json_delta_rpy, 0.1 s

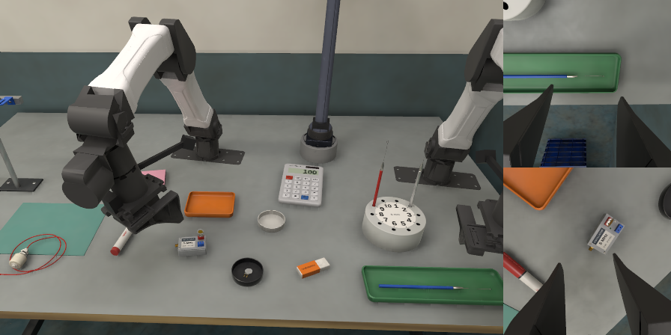R 405 -269 89, -10 20 -97, 50 86 12, 58. L 398 297 108, -3 1 -100, 4 100 1, 75. Camera 939 4 589, -81 -17 -57, -19 98 -1

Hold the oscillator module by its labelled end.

{"right": {"position": {"x": 2.6, "y": 2.0, "z": -4.0}, "rotation": {"roll": 1.4, "pitch": 2.4, "yaw": -7.2}}}
